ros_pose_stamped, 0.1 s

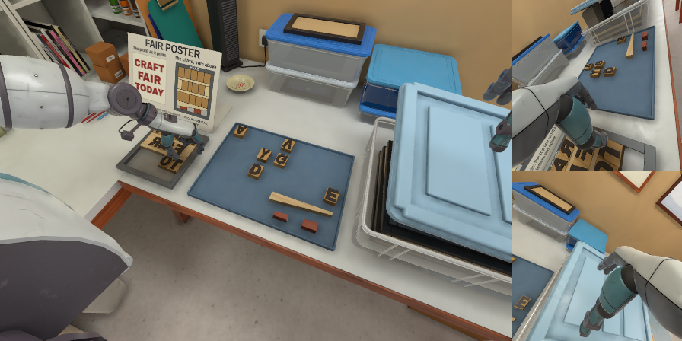R 651 -168 1199, 0 0 -100, 100 0 0, 119, tips 21 -14 152, 30 130 154, 6 130 155. L 506 500 867, 0 -1 -100, -74 67 -1, 37, tips 21 -19 153, 22 -97 155, 9 -54 93. Camera 163 37 1465, 52 30 -80, 50 -87 0
right_pose: {position: {x: 0.6511, y: -0.1679, z: 1.1988}, orientation: {x: -0.707, y: -0.707, z: 0.000, w: 0.001}}
right_gripper: {position: 0.1190}
right_thumb: {thumb_x: 0.0213, thumb_y: -0.0136, thumb_z: 0.1519}
right_index: {index_x: 0.0299, index_y: 0.1296, index_z: 0.1536}
right_middle: {middle_x: 0.0058, middle_y: 0.1303, middle_z: 0.1545}
left_pose: {position: {x: 0.5056, y: 0.4999, z: 0.8674}, orientation: {x: 0.404, y: -0.915, z: 0.007, w: 0.002}}
left_gripper: {position: 0.0367}
left_thumb: {thumb_x: 0.0211, thumb_y: -0.0185, thumb_z: 0.1530}
left_index: {index_x: 0.0217, index_y: -0.0973, index_z: 0.1548}
left_middle: {middle_x: 0.0088, middle_y: -0.0541, middle_z: 0.0931}

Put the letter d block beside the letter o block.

right_pose: {position: {x: 0.6512, y: -0.1682, z: 1.1986}, orientation: {x: -0.707, y: -0.707, z: 0.000, w: 0.002}}
right_thumb: {thumb_x: 0.0212, thumb_y: -0.0135, thumb_z: 0.1519}
right_index: {index_x: 0.0300, index_y: 0.1295, index_z: 0.1536}
right_middle: {middle_x: 0.0057, middle_y: 0.1302, middle_z: 0.1545}
left_pose: {position: {x: 0.5196, y: 0.4656, z: 0.8677}, orientation: {x: 0.233, y: -0.972, z: 0.012, w: 0.008}}
left_gripper: {position: 0.0365}
left_thumb: {thumb_x: 0.0209, thumb_y: -0.0186, thumb_z: 0.1530}
left_index: {index_x: 0.0212, index_y: -0.0973, index_z: 0.1548}
left_middle: {middle_x: 0.0088, middle_y: -0.0541, middle_z: 0.0928}
